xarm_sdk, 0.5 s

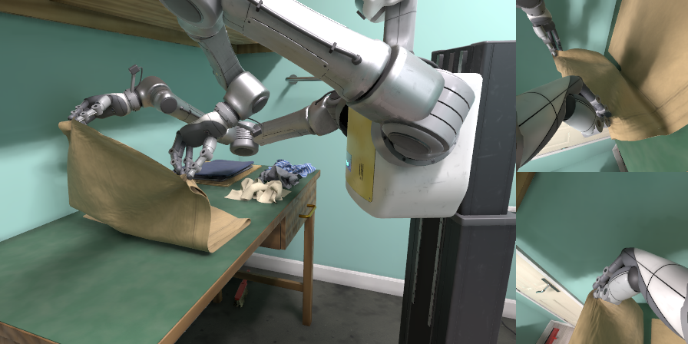R 825 -138 1092, 33 86 -40, 93 -36 0, 0, tips 17 40 135, 26 53 135, 9 56 136, -11 51 131. L 513 14 983, 25 62 -75, -90 43 5, 0, tips 17 -39 134, 26 -52 135, 8 -52 136, -11 -52 132. Base. Camera 343 752 1171, 1 -97 -25, -100 -1 -1
right.set_servo_cartesian([825.4, -137.5, 1091.7, -179.7, -66.5, 68.7])
right.set_gripper_position(0)
right.move_thumb(16.7, 40.3, 135.4)
right.move_index(25.8, 53.0, 135.4)
right.move_middle(9.4, 55.5, 135.6)
right.move_ring(-11.1, 51.3, 131.1)
left.set_servo_cartesian([513.1, 14.2, 982.5, 176.5, 41.6, -117.6])
left.set_gripper_position(0)
left.move_thumb(16.6, -38.7, 133.6)
left.move_index(25.8, -52.1, 135.1)
left.move_middle(7.5, -52.4, 136.0)
left.move_ring(-11.1, -51.8, 131.5)
base.move(0.0, 0.0, 0.0)

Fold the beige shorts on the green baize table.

right.set_servo_cartesian([837.5, -111.9, 1092.7, -180.1, -65.4, 68.6])
right.move_thumb(23.4, 87.8, 107.9)
right.move_index(17.8, 27.6, 121.1)
right.move_middle(5.7, 42.3, 128.3)
right.move_ring(-11.1, 51.4, 131.0)
left.set_servo_cartesian([522.4, 34.3, 983.4, 177.1, 40.3, -116.4])
left.move_thumb(22.6, -80.5, 111.1)
left.move_index(17.9, -27.8, 121.8)
left.move_middle(5.3, -38.5, 127.9)
left.move_ring(-11.1, -51.7, 131.5)
base.move(-0.1, 0.0, 0.0)
